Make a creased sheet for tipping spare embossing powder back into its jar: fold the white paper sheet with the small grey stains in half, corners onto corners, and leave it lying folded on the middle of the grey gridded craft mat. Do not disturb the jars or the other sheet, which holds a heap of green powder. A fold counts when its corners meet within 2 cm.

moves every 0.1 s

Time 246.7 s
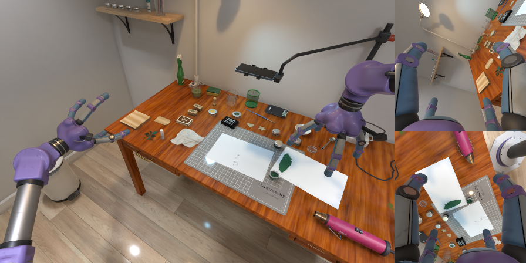C543 R613631370500600500404500528195t500390679i609500679m500609679r391500679 L407622405544507590583537457195t500610679i610500679m500390679r390500679

hold
hold
R500501500500499500500
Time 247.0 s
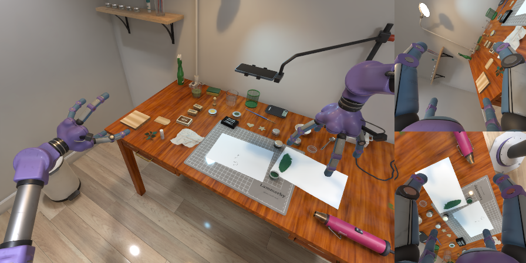C543 R613631370500600500404500528195t500390679i609500679m500609679r391500679 L407622405544507590583537457195t500610679i610500679m500390679r390500679

R500503500501498501500
R500506500502496501500
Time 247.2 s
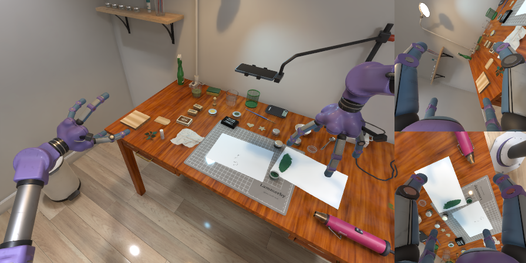C543 R613632370499600501403499526195t500390679i609500679m500609679r391500679 L407622405544507590583536457195t500610679i610500679m500390679r390500679

R499508500502494501500
R499509500503493501500
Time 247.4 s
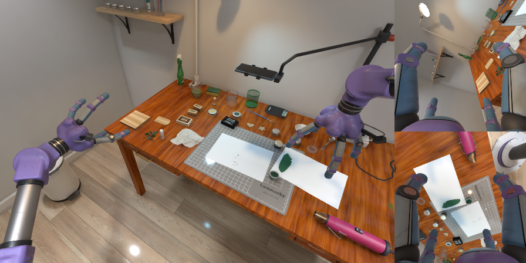C543 R613633370499600502402498521195t500390679i609500679m500609679r391500679 L407622405544507590583536457195t500610679i610500679m500390679r390500679

R498511500503492502500
R497512501504490503500
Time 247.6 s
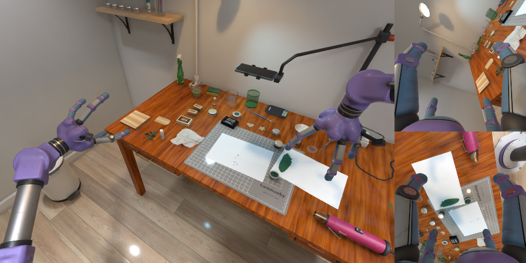C543 R612636370497600505401496514195t500390679i609500679m500609679r391500679 L407622405544507590583537457195t500610679i610500679m500390679r390500679

R495514502505489502500
R493515503506489502500
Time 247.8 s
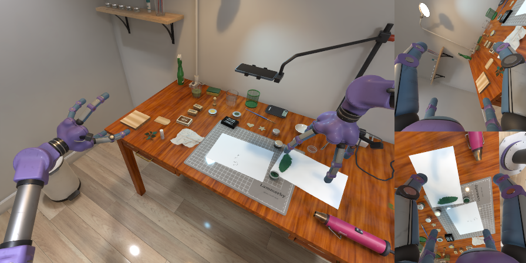C543 R611639371495600508400494506195t500390679i609500679m500609679r391500679 L407622405544507590583537457195t500610679i610500679m500390679r390500679

R491515503507488502500
R489515504508487502500
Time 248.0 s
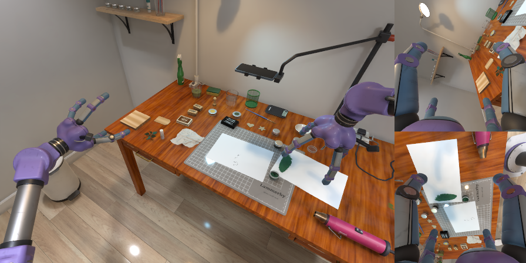C543 R609642371492599512400492496195t500390679i609500679m500609679r391500679 L407622405544507590583536457195t500610679i610500679m500390679r390500679

R487515505508486502500
R486515506509486502500
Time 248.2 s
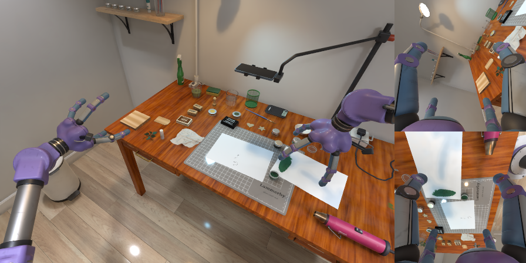C543 R606645373489598517402492485195t500390679i609500679m500609679r391500679 L407622405544507590583537457195t500610679i610500679m500390679r390500679

R483513507509487502500
R481512508510487502500
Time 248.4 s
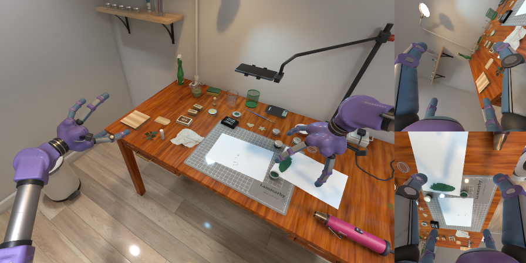C543 R602648374486596522404492475195t500390679i609500679m500609679r391500679 L407622405544507590583537457195t500610679i610500679m500390679r390500679

R481510509510487501500
R479509509510488501500
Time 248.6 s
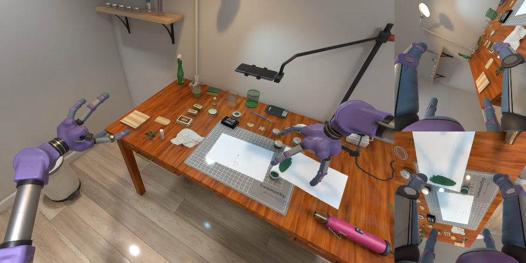C543 R598650376483595528407493465195t500390679i609500679m500609679r391500679 L408622405544507590583536457195t500610679i610500679m500390679r390500679

R480508509510489500500
R480505509510490500500
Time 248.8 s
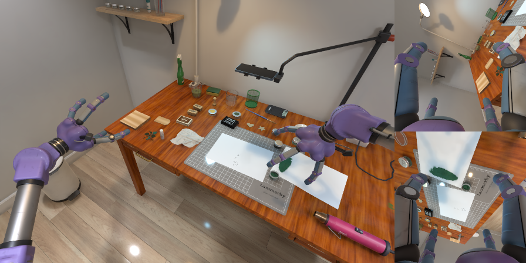C543 R595651378481593531409495458195t500390679i609500679m500609679r391500679 L407622405544507590583537457195t500610679i610500679m500390679r390500679

R481503509509491500500
R482502508509492500500
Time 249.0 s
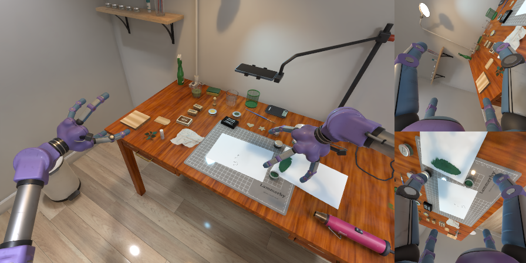C543 R590651380478590537413499450195t500390679i609500679m500609679r391500679 L407622405544507590583537457195t500610679i610500679m500390679r390500679

R484502507508493500500
R487501506507494500500
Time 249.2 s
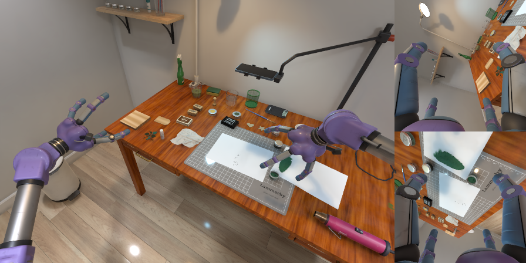C543 R586652382476588541416502446195t500390679i609500679m500609679r391500679 L407622405544507590583537457195t500610679i610500679m500390679r390500679

R489500506505495500500
R491500504504497500500
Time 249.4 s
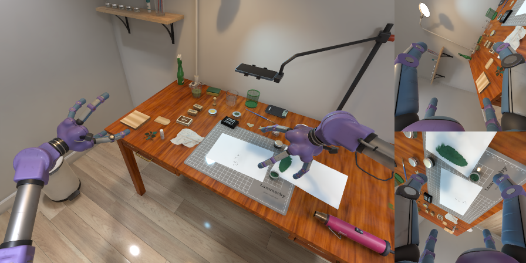C543 R584652383475587543418504443195t500390679i609500679m500609679r391500679 L407622405544507590583537457195t500610679i610500679m500390679r390500679

R493500503503498500500
hold
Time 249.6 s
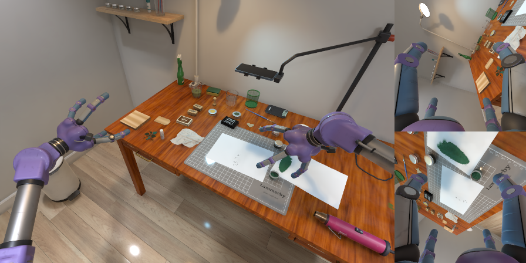C543 R583652384474586544418505442195t500390679i609500679m500609679r391500679 L407622405544507590583537457195t500610679i610500679m500390679r390500679

hold
hold
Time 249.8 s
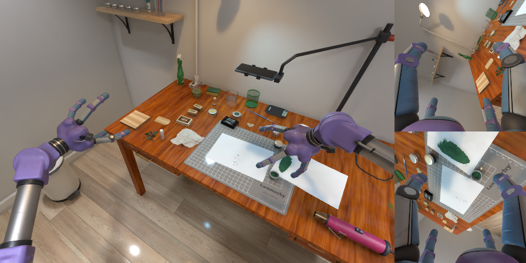C543 R583652384474586544419505442195t500390679i609500679m500609679r391500679 L407622405544507590583536457195t500610679i610500679m500390679r390500679

R500502503504498497500t500503500i497500500m500497500r503500500
R501505508507495493500t500512500i488500500m500488500r512500500
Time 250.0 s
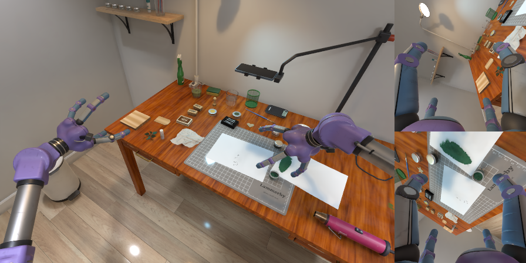C543 R583652385476585547420510441195t500392679i607500679m500607679r393500679 L407622405544507590583537457195t500610679i610500679m500390679r390500679

R501507512510492489500
R501508515511491486500t500510500i489500500m500489500r511500500
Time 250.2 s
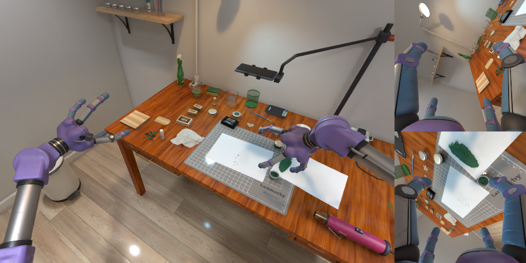C543 R584654388480583551426521436177t500402679i598500679m500598679r402500679 L407622405544507590583537457195t500610679i610500679m500390679r390500679

R500508515511491485500t500506500i489500500m500489500r511500500
R499508515511491483500t500505500i489500500m500489500r511500500
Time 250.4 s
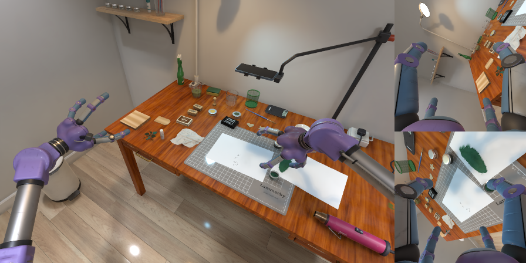C543 R584655391486581556433534434166t500406679i592500679m500592679r408500679 L407622405544507590583537457195t500610679i610500679m500390679r390500679

R498509514510491482500t500505500i489500500m500489500r511500500
R497509514509492482500t500507500i489500500m500489500r511500500
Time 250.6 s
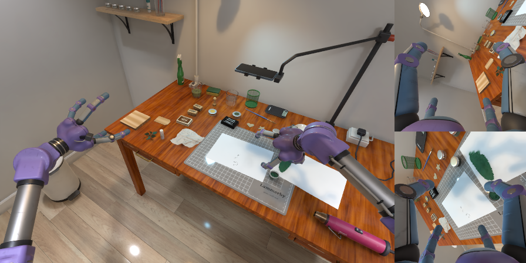C543 R584657393490580560441544432159t500408679i587500679m500587679r413500679 L407622405543507590583537457195t500610679i610500679m500390679r390500679

R496509513508492481500t500508500i489500500m500489500r511500500
R495509513506492480500t500508500i489500500m500489500r511500500
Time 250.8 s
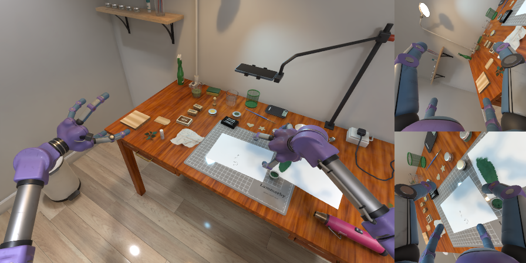C543 R583659397499576564455557431144t500414679i578500679m500578679r422500679 L407622405543507590583537457195t500610679i610500679m500390679r390500679

R493509512505493480500t500509500i489500500m500489500r511500500
R492509511504493480500t500509500i489500500m500489500r511500500
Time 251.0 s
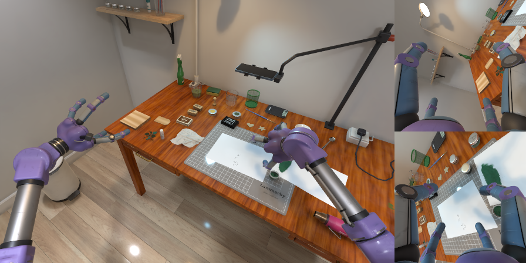C543 R582661400506574567468565431132t500420679i572500679m500572679r428500679 L407622405543507590583537457195t500610679i610500679m500390679r390500679

R491509510502493479500t500509500i488500500m500488500r512500500
R489509510501493479500t500509500i488500500m500488500r512500500
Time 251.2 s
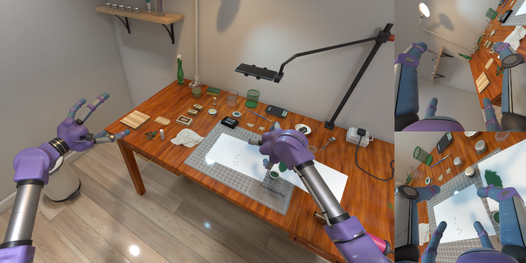C543 R580663402513572568482569430120t500425679i565500679m500565679r435500679 L407622405543507590583537457195t500610679i610500679m500390679r390500679

R487509509500493479500t500509500i488500500m500488500r512500500
R486509509499493479500t500511500i488500500m500488500r512500500
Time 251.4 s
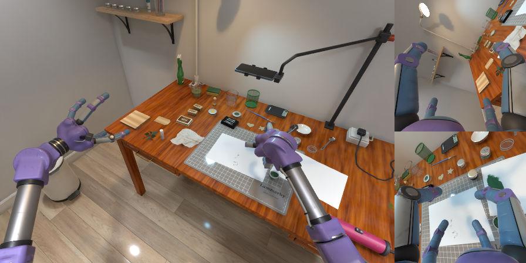C543 R578664403518571568493570429110t500430679i560500679m500560679r440500679 L407622405543507590583537457195t500610679i610500679m500390679r390500679

R485509508498493479500t500512500i494500500m500494500r506500500
R484509508497493480500t500512500i495500500m500495500r505500500
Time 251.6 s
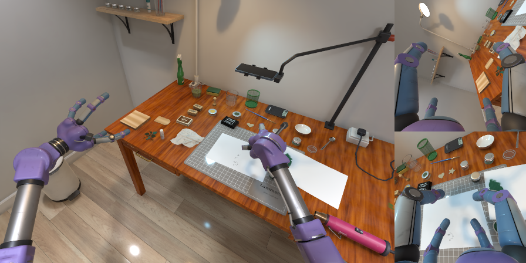C543 R576666405525569568508569428097t500437679i553500679m500553679r447500679 L407622405543507590583537457195t500610679i610500679m500390679r390500679

R483509506496493480500t500512500
R483508506495493480500t500507498i486500496m500486496r514500496
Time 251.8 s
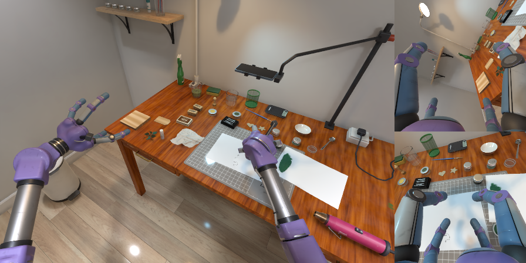C543 R571668407533567567525563426085t500446679i551500679m500551679r449500679 L407622405543507590583537457195t500610679i610500679m500390679r390500679

R485507505495494483500t500505500i499500500m500499500r501500500
R487505504496495488500
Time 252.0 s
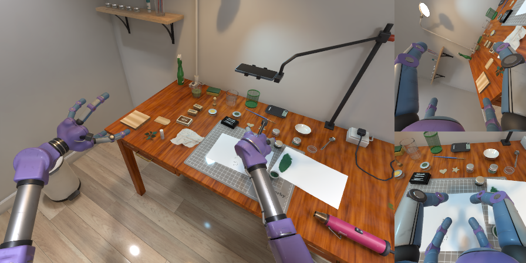C543 R569669408537565566535556425078t500449679i547500678m500546678r454500678 L407622405543507590583537457195t500610679i610500679m500390679r390500679

R493504501498497493500
R498501500
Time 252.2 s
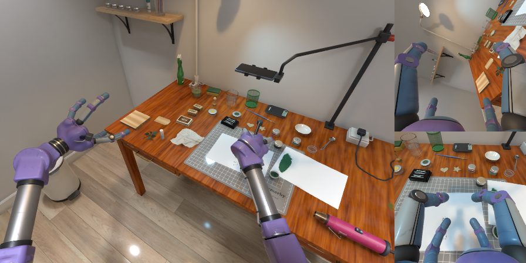C543 R568670408539564566538554425081t500450679i550500679m500550679r450500679 L407622405543507590583536457195t500610679i610500679m500390679r390500679

R500500500i501500500m500501500r499500500
hold
R498501502
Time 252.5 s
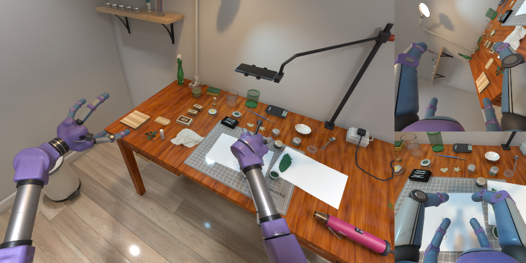C543 R567670408539564566538554425081t500450679i551500679m500551679r449500679 L407622405544507590583537457195t500610679i610500679m500390679r390500679

R493504510
R485509518
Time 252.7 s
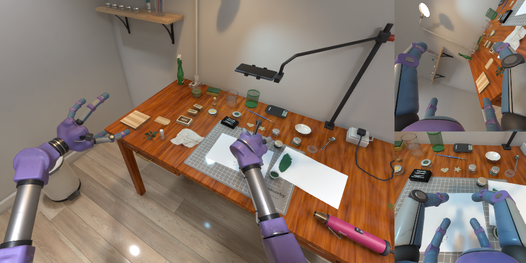C543 R566671410539564566538554425081t500450679i551500679m500551679r449500679 L407622405544507590583537457195t500610679i610500679m500390679r390500679

R481516522
R481521522
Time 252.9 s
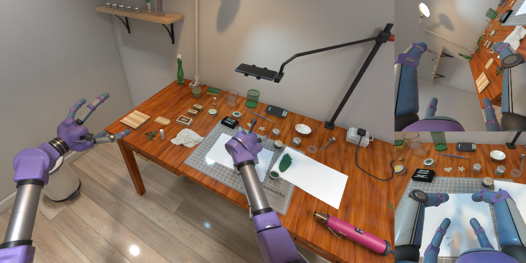C543 R562674415539564566538554425081t500450679i551500679m500551679r449500679 L407622405543507590583537457195t500610679i610500679m500390679r390500679

R485522518
R490520512
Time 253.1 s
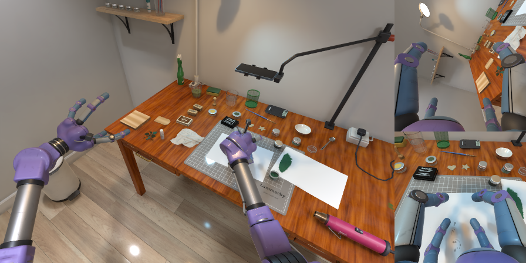C543 R559679419539564566538554425081t500450679i551500679m500551679r449500679 L408622405543507590583536457195t500610679i610500679m500390679r390500679

R495516505
R498512501
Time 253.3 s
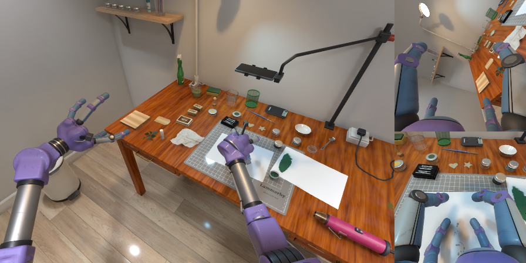C543 R558682420539564566538554425081t500450679i551500679m500551679r449500679 L407622405543507590583537457195t500610679i610500679m500390679r390500679

R500509499
R501507499
